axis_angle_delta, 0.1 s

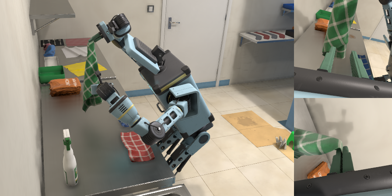R 536 -40 1392, 86 0 -50, 50 2 86, 2. L 527 151 1197, 0 -95 -31, -100 0 0, 34. Base. Camera 737 1601 1887, -28 -84 -46, -95 30 3

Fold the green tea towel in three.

right position: 0.0 0.0 0.0; rotation: 0.14 -0.99 0.02 0.1; gripper: 0.0
base: 0.0 0.0 0.0
